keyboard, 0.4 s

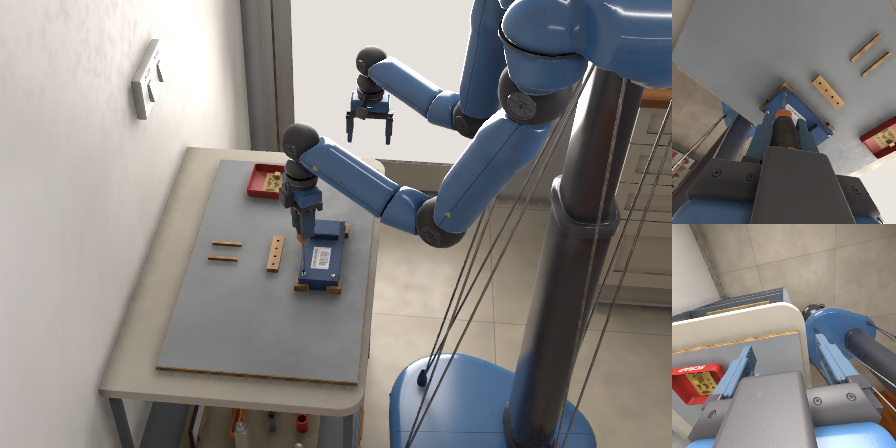R 89 1366 1844, 0 100 0, 100 0 -10, 86. L -65 1276 1404, 0 100 -1, -46 1 89, 33. Base. Camera 1468, 0 67 74, 100 0 0

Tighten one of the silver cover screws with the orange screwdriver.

L> a1 s2 e51 x33
